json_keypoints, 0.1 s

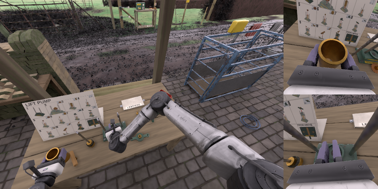R 580 -99 868, 89 -20 -41, -22 -98 0, 14. L 609 206 917, 87 -37 -32, -39 -92 0, 58. Base. Camera 219 -53 1520, 50 -45 -74, -66 -75 0
{"right": {"points": [473.2, -74.4, 917.4, 583.8, -82.4, 868.4, 576.3, -115.3, 868.6]}, "left": {"points": [503.9, 250.2, 955.1, 593.7, 170.1, 917.2, 623.9, 241.8, 917.3]}, "base": [0.0, 0.0, 0.000]}

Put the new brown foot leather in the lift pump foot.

{"right": {"points": [463.4, -69.7, 916.4, 575.8, -70.4, 867.3, 564.1, -119.8, 867.6]}, "left": {"points": [504.3, 250.5, 956.7, 596.1, 175.0, 919.0, 622.5, 237.5, 919.1]}, "base": [0.0, 0.1, 0.000]}
